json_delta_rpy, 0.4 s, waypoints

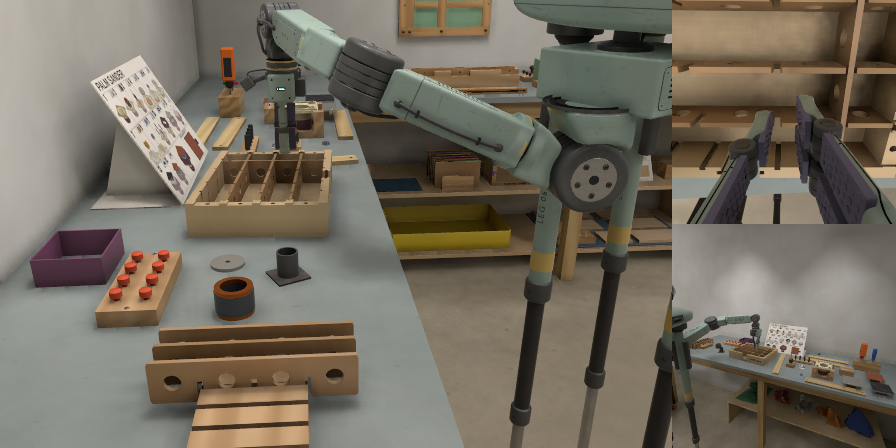R 444 -558 123, 0 -1 -100, -55 -83 1, 19. Base. Camera 1038 568 455, -50 -78 -38, -84 54 -1

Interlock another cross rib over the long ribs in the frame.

{"arm": {"position": {"x": 73.4, "y": 130.8, "z": 0.0}, "rotation": {"roll": 0.7, "pitch": 0.4, "yaw": 1.0}}, "base": {"forward": -0.2, "left": 0.0, "turn_left": 0.0}}
